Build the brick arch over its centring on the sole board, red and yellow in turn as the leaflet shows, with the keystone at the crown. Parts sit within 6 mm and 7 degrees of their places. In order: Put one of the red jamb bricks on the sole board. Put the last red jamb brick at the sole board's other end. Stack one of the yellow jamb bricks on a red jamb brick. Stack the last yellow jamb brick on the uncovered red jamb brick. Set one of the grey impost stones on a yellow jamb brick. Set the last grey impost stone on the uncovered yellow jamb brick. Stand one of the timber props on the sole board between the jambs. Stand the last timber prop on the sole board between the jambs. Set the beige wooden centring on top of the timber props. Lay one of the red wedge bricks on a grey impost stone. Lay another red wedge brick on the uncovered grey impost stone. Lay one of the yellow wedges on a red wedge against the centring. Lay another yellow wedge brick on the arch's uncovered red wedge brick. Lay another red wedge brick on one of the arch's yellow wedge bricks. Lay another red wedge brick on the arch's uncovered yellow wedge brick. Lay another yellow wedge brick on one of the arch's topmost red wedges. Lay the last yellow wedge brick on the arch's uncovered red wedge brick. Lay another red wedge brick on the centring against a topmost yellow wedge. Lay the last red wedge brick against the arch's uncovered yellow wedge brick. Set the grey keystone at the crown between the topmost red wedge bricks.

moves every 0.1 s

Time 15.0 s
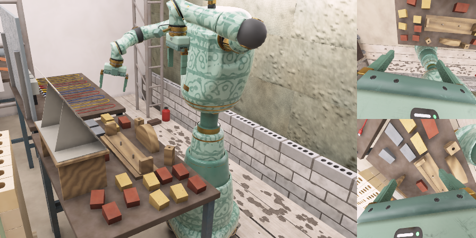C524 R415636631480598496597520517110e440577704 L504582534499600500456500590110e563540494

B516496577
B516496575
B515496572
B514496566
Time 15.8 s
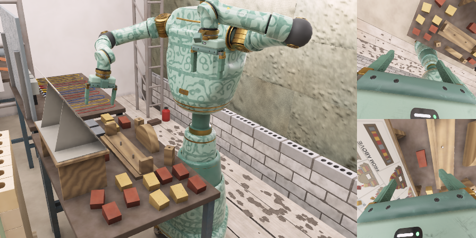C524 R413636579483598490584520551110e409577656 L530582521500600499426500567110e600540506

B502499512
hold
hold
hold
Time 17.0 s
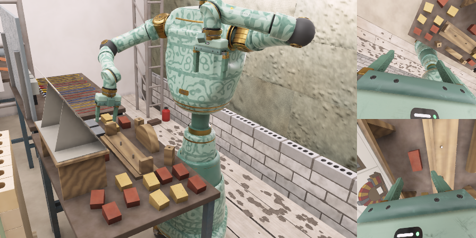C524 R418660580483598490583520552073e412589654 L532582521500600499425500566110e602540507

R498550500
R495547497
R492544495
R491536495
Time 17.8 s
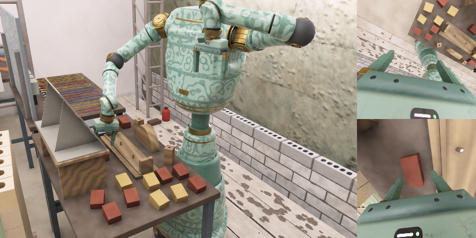C524 R413690577483598490583520552073e420602647 L532582521500600499425500566110e602540507

R499503499
hold
hold
hold
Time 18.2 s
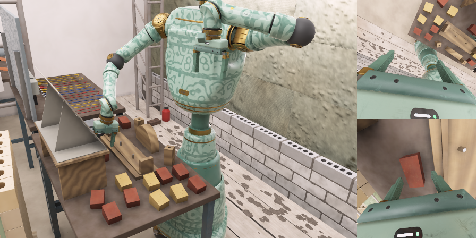C524 R413691577483598489583520552073e421602647 L532582521500600499425500566110e602540507

R497510498
R494520496500499500500
R495521496
R497516498501500498500
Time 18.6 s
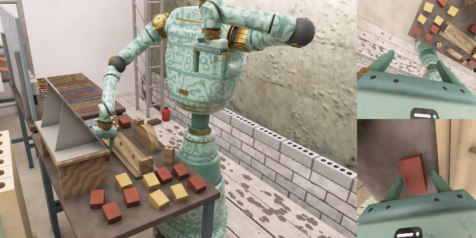C524 R411698576484598490583519553073e424605643 L532582521500600499425500566110e602540507

R498511499502500496500
R498506499503500495500
R498503499504500495500
R499503499504500495500
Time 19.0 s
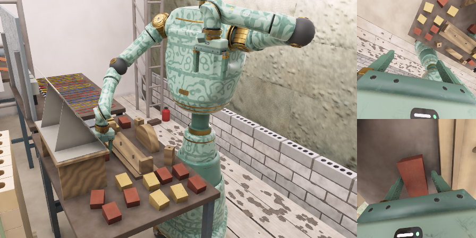C524 R410701575492600495584510553073e426606638 L532582521500600499425500566110e602540507

R499502499502500496500
R500502499501500498470
R500501500501500499500
hold
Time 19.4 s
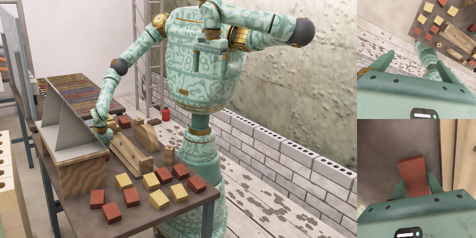C524 R410702575495600497584506553051e428607635 L532582521500600499425500566110e602540507

R500500501
hold
hold
R501499501498500503500
R502496502496500506500
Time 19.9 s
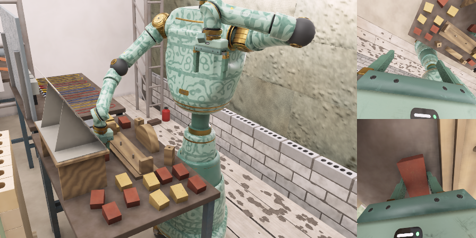C524 R410702575493600496584508553051e427607636 L532582521500600499425500566110e602540507

R503491503495500508500
R504486503495500508500e488492517
R505476503496500505500
R509467502498500501492
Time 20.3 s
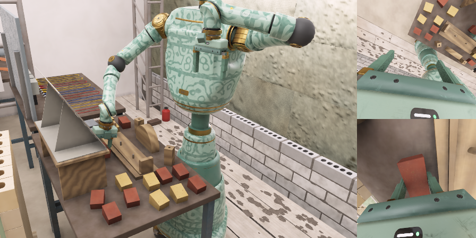C524 R412696576483598489583521552050e422604644 L532582521500600499425500566110e602540507

R522468495501499498500
R536475486503499497500
R545485480504500496500
R549492476503499495500
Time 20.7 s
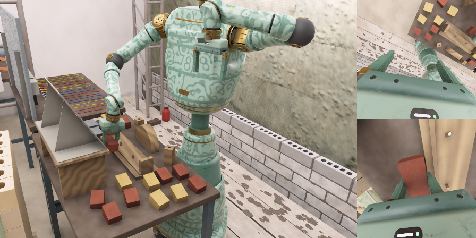C524 R425685571487599491583516553050e422602641 L532582521500600499425500566110e602540507

R551497475503499495500
R550500476504499495500
R548503478503499495500
R544506480502499495500
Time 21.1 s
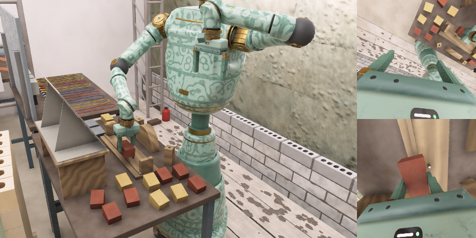C524 R446686560494600496583507555050e431606627 L532582521500600499425500566110e602540507

R535508485502500496500
R527508490502500497500
R518508495
R512507498
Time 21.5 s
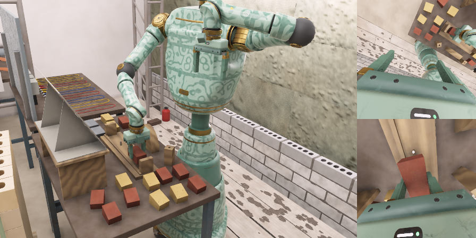C524 R458690555499600499583502555050e439609620 L532582521500600499425500566110e602540507

R507505500500500499500
R504503501
R501502501
R501501501
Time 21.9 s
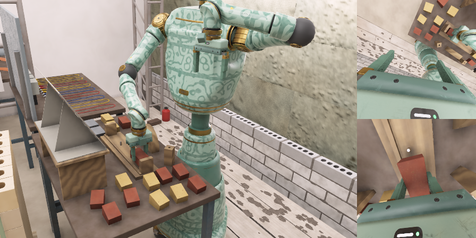C524 R460693555500600499583501555050e441610619 L532582521500600499425500566110e602540507

hold
hold
hold
R500499499
R501501498
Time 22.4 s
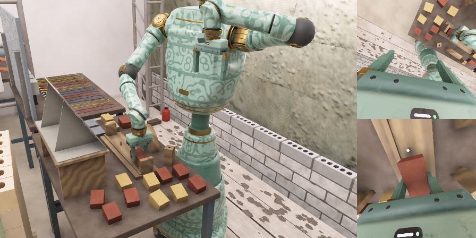C524 R461693555500600499583501555050e441610619 L532582521500600499425500566110e602540507

R501502496
R502502496
R502502497500500501500
R501502497
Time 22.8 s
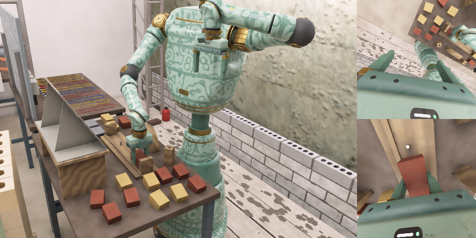C524 R461695553499600499583501555050e443610617 L532582521500600499425500566110e602540507

R501503498
R502503498
R501503499
R500502500
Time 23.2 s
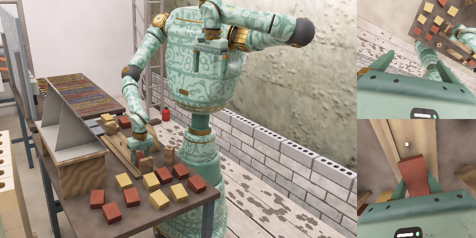C524 R462697553499600499583501555050e445611616 L532582521500600499425500566110e602540507

R500503500500501500515
R500502500
hold
hold
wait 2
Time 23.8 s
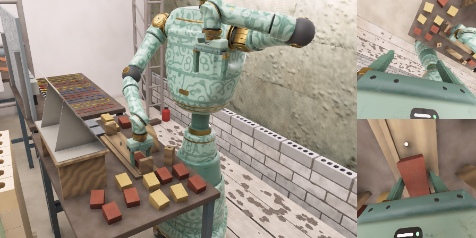C524 R462698552499600499584501555065e446611616 L532582521500600499425500566110e602540507

R500487501e491493500
R499473502e482489503
R496464511e472488512
R492462523
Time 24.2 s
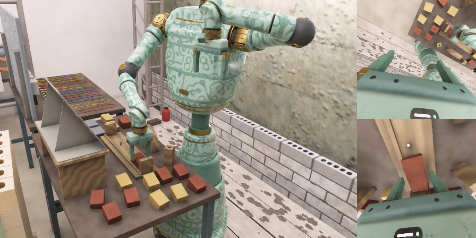C524 R461688554499600499584502555065e439607619 L532582521500600499425500566110e602540507

R486467536501501500500
R483475545
R482482550501501499500
R481485552501502499500
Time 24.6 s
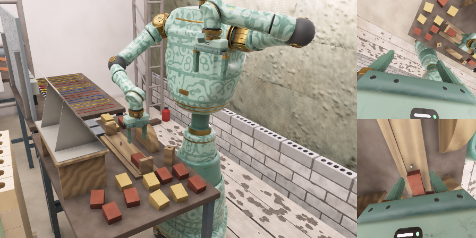C524 R455676572499600499584502553065e424602635 L532582521499600499425500566110e602540507

R481488553
R480491553501502500503
R480494554
R480495554501502500500
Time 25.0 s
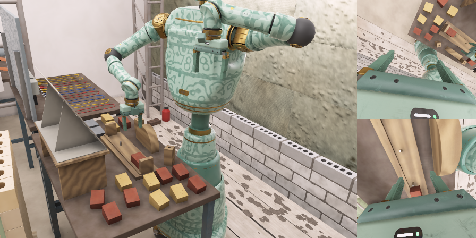C524 R447672594499600499586502551068e416597657 L532582521500600499425500566110e602540507

R481498553501502499500
R481501554501502499500
R481503553
R481505553501501500500
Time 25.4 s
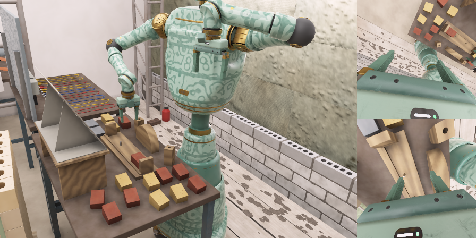C524 R439672618500600499587501549068e415588679 L532582521500600499425500566110e602540507

R482508552501502500500
R482511552
R482514551500502500500
R483517550
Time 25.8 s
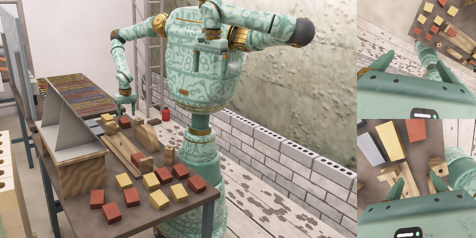C524 R431677640499600500588501547068e418578696 L532582521500600499425500566110e602540507

R484521548
R484523546500501500500
R486522541
R489519534500501500500
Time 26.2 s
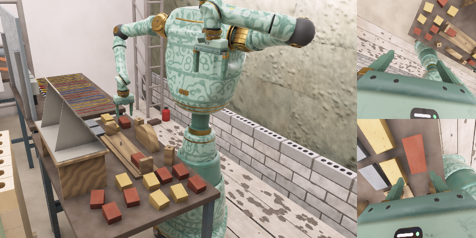C524 R425687660500600500589500546068e420573702 L532582521500600499425500566110e602540507

R492514524
R495509515
R497505508
R498503505
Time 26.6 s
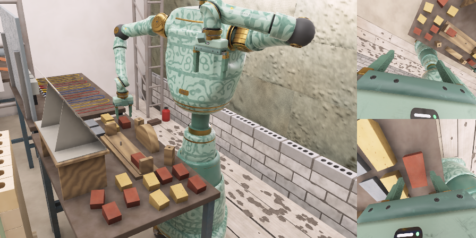C524 R423691668500600500589500545068e421573703 L532582521500600499425500566110e602540507

hold
hold
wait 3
R500500499
hold
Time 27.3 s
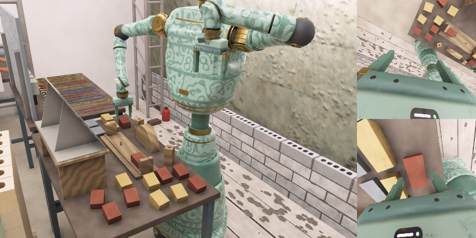C524 R423692668500600500589500545068e421573703 L532582521500600499425500566110e602540507

hold
R500499500
hold
R500501500500501500500
R502510500
R503518500500501500500
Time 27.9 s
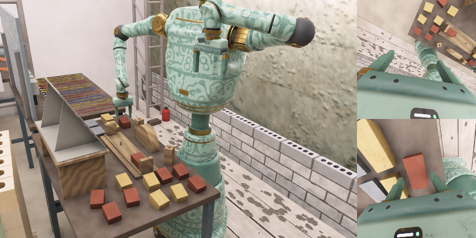C524 R423693668500600500589500545068e421575702 L532582521500600499425500566110e602540507

R502520500
R500517501
R500512501
R500506500500500500475
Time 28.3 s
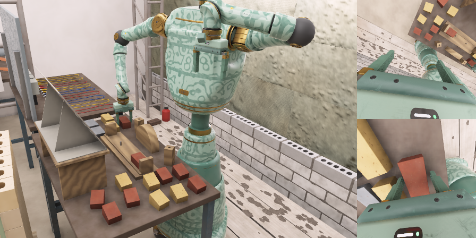C524 R423701668500600500590500544068e421581699 L532582521500600499425500566110e602540507

R500503500
hold
R501501500
hold
R501501500500500500492
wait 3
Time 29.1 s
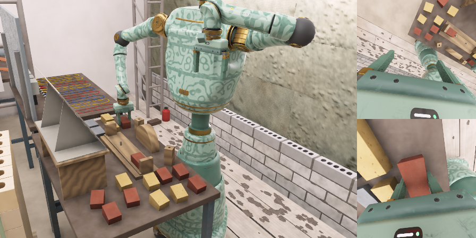C524 R423702668500600500590500544050e421581699 L532582521500600499425500566110e602540507

R501490500
R501478497499499500500
R503468487
R506462475
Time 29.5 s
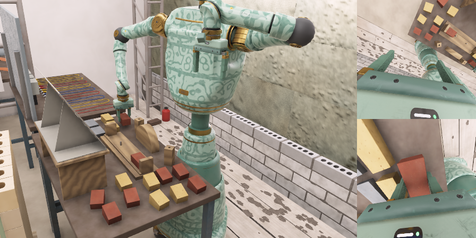C524 R423694666499600499589501545050e421576702 L532582522500600499425500566110e602540507

R507463464500499500500
R506468456500498500500
R506473452500497500500
R506477451500497500500e491510480
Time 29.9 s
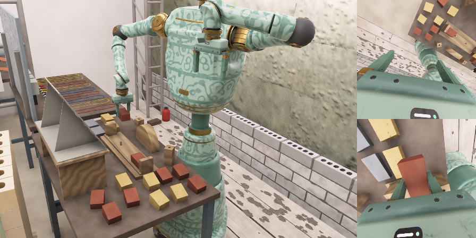C524 R426680648499600499588501547050e419574700 L532582521500600499425500566110e602540507

R506482450500497500500
R505488449500496499500
R504497451500496499500
R501506454500496500500
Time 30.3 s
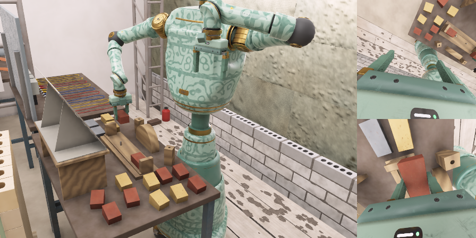C524 R428675626501600500585500552050e415582687 L532582521500600499425500566110e602540507

R497517464
R494524474499498500500
R493525485
R493522492499499501500
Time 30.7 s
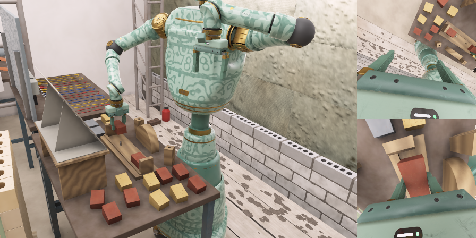C524 R425685614501600500584499555050e415591675 L532582521500600499425500566110e602540507

R494518497
R496513499
R497508500
R498505500
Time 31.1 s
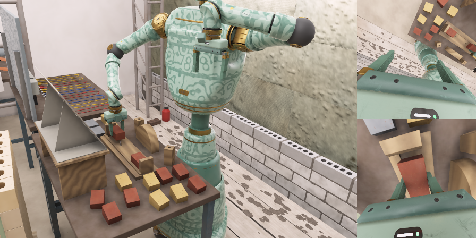C524 R423691613500600499583500555050e416595672 L532582521500600499425500566110e602540507

R499503500
R500501500
R500500500
R499500500
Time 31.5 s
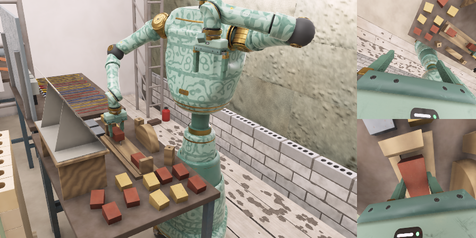C524 R423693613500600499584501555050e417596672 L532582521500600499425500566110e602540507

hold
hold
R501499501
hold
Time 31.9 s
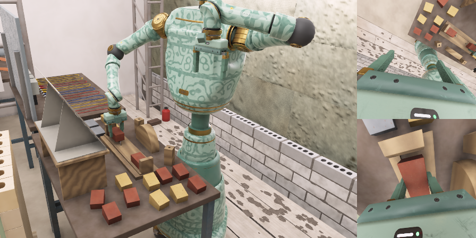C524 R422693613500600499584501555050e417596672 L532582521500600499425500566110e602540507

R500499500
R498500501
R497501503
R497502504501500500500
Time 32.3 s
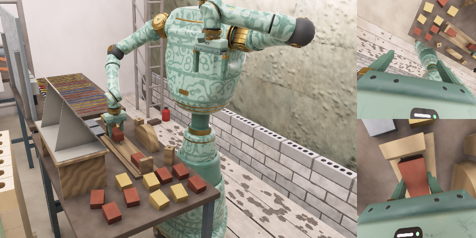C524 R422694613500600499584500555050e417596672 L532582521500600499425500566110e602540507

R498502503
R498502502
R498503502
R499503502
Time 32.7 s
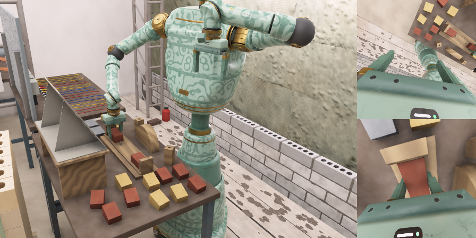C524 R421696614500600500583500555050e417596672 L532582521500600499425500566110e602540507

R500503501
R500503501
R500503501500500500515
R500502501
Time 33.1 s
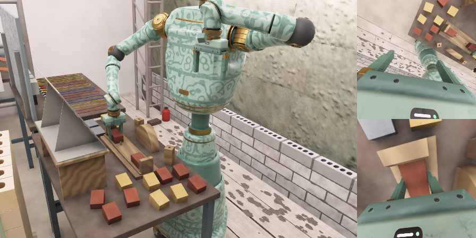C524 R421697615500600500584500555064e417597671 L532582521500600499425500566110e602540507

hold
hold
R500500500
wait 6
R501500501
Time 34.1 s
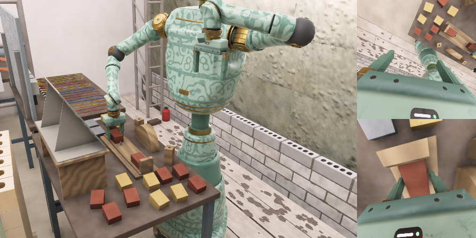C524 R420697615500600500583500555065e418597671 L532582521500600499425500566110e602540507

hold
hold
hold
R500488501
R499476501
